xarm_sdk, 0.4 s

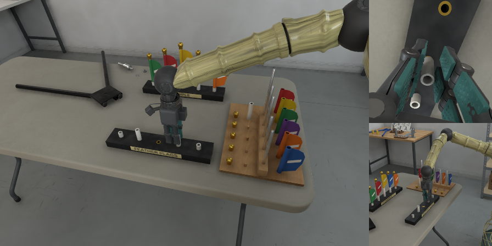R 785 -76 813, 0 1 -100, 75 -66 -1, 21. Camera 235 129 1394, 68 -31 -66, -45 -89 -5
arm.set_servo_cartesian([785.0, -75.6, 813.3, -179.7, -0.2, 48.7])
arm.set_gripper_position(158)

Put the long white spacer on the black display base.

arm.set_servo_cartesian([785.3, -75.7, 819.9, -179.6, -0.2, 48.7])
arm.set_gripper_position(259)
